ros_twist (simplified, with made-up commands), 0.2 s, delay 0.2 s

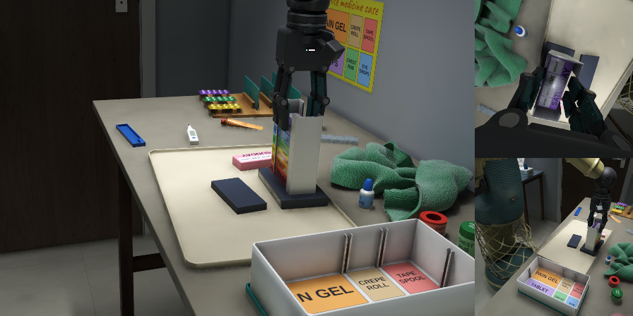R 787 63 144, 0 1 -100, -99 -12 0, 47. Camera 555 -831 419, 14 92 -36, 99 -13 5

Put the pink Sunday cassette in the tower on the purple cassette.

twist: {linear: {x: 0.000, y: 0.000, z: 0.000}, angular: {x: 0.00, y: 0.00, z: 0.00}}
gripper: {position: 0.051}
